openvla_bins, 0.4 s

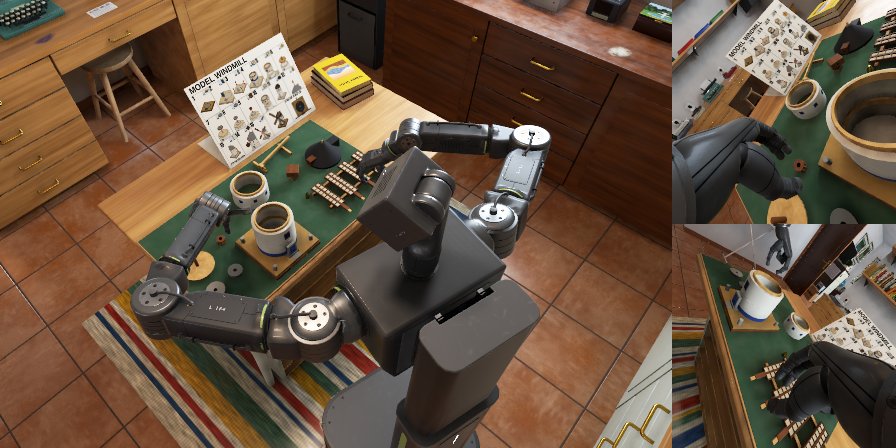R 104 -127 1430, 3 60 80, -99 -11 13, 23, tips 12 21 105, 20 57 106, 5 58 106, -8 34 55, -18 33 49. L -303 2 1356, 5 63 78, 32 73 -61, 31, tips 13 -17 105, 19 -61 105, 5 -62 105, -9 -33 56, -18 -33 50. Base. Camera 1226, -3 -60 -80

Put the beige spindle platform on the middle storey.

128 128 128 128 128 128 74 128 128 128 128 128 128 128 128 128 128 128 128 128 128 128 70 168 142 131 130 132 38 128 121 126 128 133 127 128 132 126 128 128 127 128 128 127 128 128 128
